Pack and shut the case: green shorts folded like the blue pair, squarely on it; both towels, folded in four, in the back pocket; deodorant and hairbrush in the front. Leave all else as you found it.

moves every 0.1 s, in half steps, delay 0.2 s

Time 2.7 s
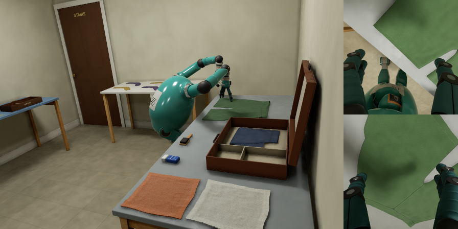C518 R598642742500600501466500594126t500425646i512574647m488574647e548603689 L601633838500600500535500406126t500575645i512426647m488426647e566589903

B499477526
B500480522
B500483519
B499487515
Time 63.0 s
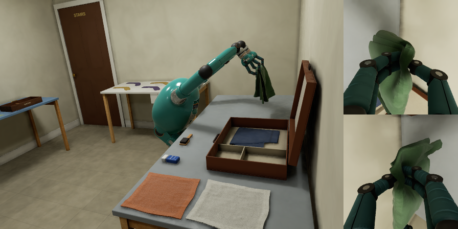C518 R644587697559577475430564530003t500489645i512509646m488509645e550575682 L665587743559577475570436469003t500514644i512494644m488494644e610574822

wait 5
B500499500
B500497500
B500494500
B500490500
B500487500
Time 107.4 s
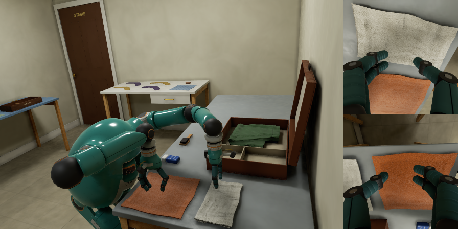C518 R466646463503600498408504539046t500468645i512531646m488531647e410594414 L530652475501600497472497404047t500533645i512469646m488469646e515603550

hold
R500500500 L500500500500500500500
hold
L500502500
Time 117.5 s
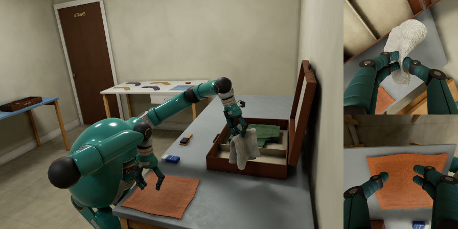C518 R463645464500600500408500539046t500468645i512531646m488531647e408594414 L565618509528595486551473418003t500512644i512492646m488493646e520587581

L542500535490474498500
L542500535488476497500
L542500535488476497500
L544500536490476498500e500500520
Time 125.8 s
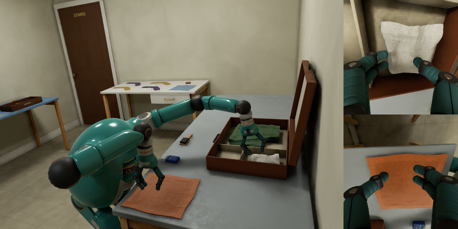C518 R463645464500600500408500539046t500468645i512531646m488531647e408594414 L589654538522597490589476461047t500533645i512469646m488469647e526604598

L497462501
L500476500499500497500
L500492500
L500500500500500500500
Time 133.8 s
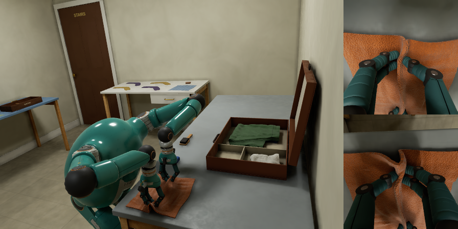C518 R462673473500600500408500539003t500488645i512509645m488506646e419603414 L479672517500600500592500461005t500511646i512490647m488488647e523596575

Li500526486
Rt500530481
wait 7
R501488498 L502490501
R503472497 L504472500
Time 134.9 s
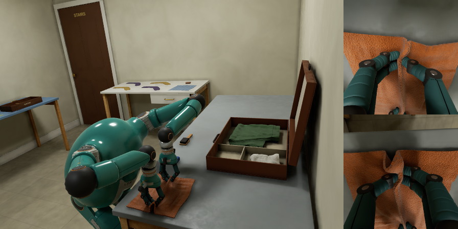C518 R462673473500600500408500539000t500489644i512506644m488505645e419603414 L480673517500600500592500461001t500509645i512491646m488490646e523597575

R506464496 L505462498
R503462497 L505460498
R503460497 L504462500
R505462498 L505462498
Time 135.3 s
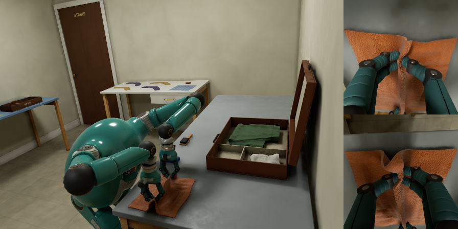C518 R463667473500600500408500539000t500490644i512506644m488505645e418601414 L480667517500600500592500461001t500509645i512491646m488490646e522594576

R505462498 L505462498
R506462496498500499500e493478506 L505462498
R511462494499500497500 L513462495499500497500e492478510
R519464491498500495500 L521464491498500495500e490476509
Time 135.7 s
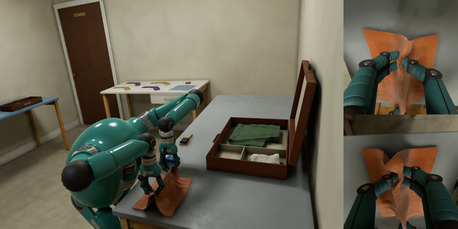C518 R464659472500600500408500539000t500490644i512506644m488505645e417598415 L481658516500600500592500461001t500509645i512491646m488490646e521591578

R524464490496500494500 L524464490499500493500
R524464490496500494500 L524466490499500493500
R524462489498500495500 L524462490496500494500
R524464490498500495500 L524464490496500494500
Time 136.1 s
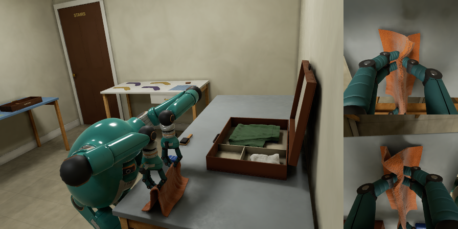C518 R468651471504600498408504539000t500490644i512506644m488505645e416594416 L485650515504600499592496461001t500509645i512491646m488490646e519586580

R524464490496500494500 L524464490499500493500
R526466489497500492500 L526466489499500493500
R537478485497500492500 L537478485497500492500
R548492479497500492500 L548492479497500492500
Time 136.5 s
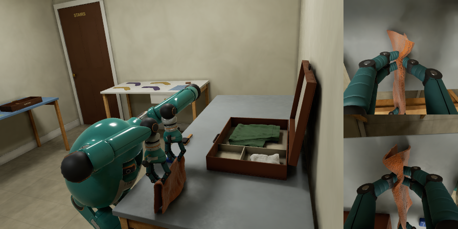C518 R473643468508600496408509539000t500490644i512506644m488505645e417592417 L491642512508600497592491461001t500509645i512491646m488491646e518583582

R555498478497500492500 L555500478497500492500
R555500478498500490500 L555500478495500491500
R555498478496500490500e517500507 L555498478496500490500
R555498478496500490500e517498507 L555498478496500490500
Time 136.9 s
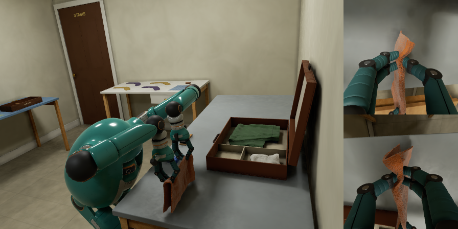C518 R484640464513599494409515539000t500490644i512506644m488505645e420592418 L501640508514599494591485461001t500509645i512491646m488491646e518584581

R555498478496500490500 L555498478495500491500
R555498478497500492500 L556498476495500491500
R555498478497500492500 L553500477498500490500
R553498477496500490500 L553498477498502490500
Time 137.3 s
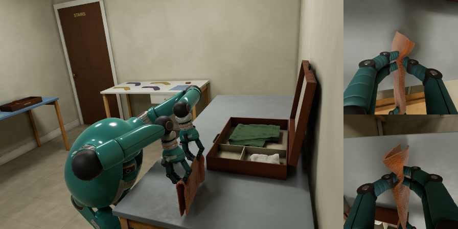C518 R496640459520598491410522538000t500490644i512506644m488505645e424592419 L513639503520598491590478462001t500509645i512491646m488491646e519585581

R553498477496500490500 L553498477495502491500e499502493
R555498478496500490500 L555498478495500491500
R555498478495500491500e523502512 L555496478496500490500
R555496478496500490500e521496513 L555498478496500490500
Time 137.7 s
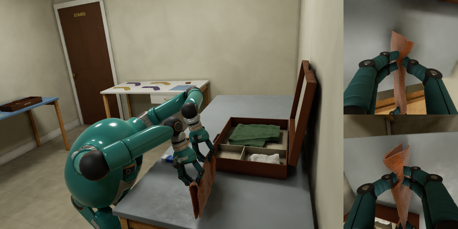C518 R508640453526596489412529538000t500490644i512506644m488505645e429594421 L525639498526596489588472462001t500509645i512491646m488491645e519587578

R555498478498500490500 L553500477495500491500
R550498480497500492500 L551500478495500491500
R531500487498500495500 L534498486
R510500496
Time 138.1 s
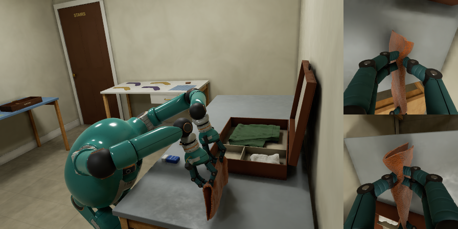C518 R520639448532594486414535537000t500490644i512506644m488505645e434594424 L537638493532594486586465463001t500509646i512491646m488491645e519588576

hold
hold
hold
hold
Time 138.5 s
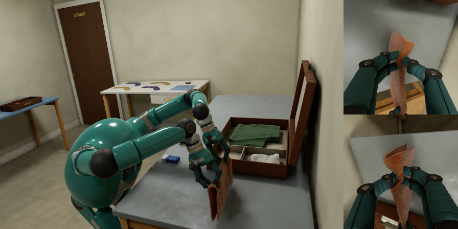C518 R523639447534593486415537537000t500490644i512506644m488505645e436595425 L540638492534593485585463463000t500509646i512491646m488491645e520589575

hold
hold
hold
hold
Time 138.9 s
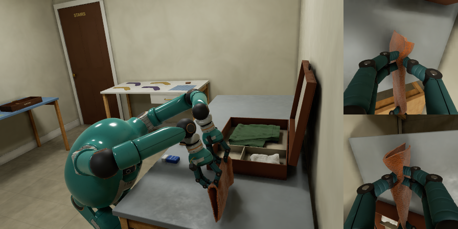C518 R523639447534593486415537537000t500490644i512506644m488505645e436595425 L540638492534593485585463463000t500509646i512491646m488491645e520589575

R494514504 L494514504
R487528510 L488530508
R485536511 L485536511
R485534511 L485534511
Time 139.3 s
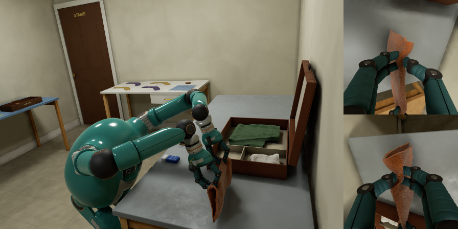C518 R522641448534593486415537537000t500490644i512506644m488505645e436595424 L539640492534593485585463463000t500509646i512491646m488491645e520589575

R482528512 L484528513
R479524515499500497500 L479524515
R476522516 L476522516499500497500
R476520516 L476522516
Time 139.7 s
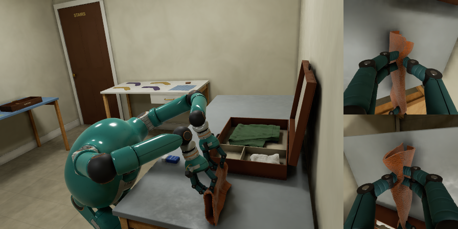C518 R518648450534593485415537537000t500490644i512506644m488505645e434598422 L536647495534593485585463463000t500509646i512491646m488491645e521592577

R477520514 L478520517
R476522516501500498500 L478522517
R474524515499500497500 L474524515499500497500
R473524513497500497500 L470524514e500496506
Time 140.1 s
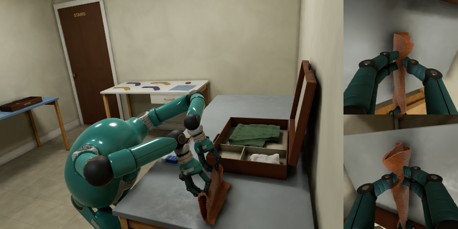C518 R513652454535592485415538537000t500490644i512506644m488505645e432599420 L531652498535592485585462463000t500509646i512491646m488491645e522592580

R471524512497500497500 L470524514499500497500
R471524512500500496500 L471522512498500495500
R471524512500500496500 L473526513
R472524510499500497500e487498495 L473524513499500497500
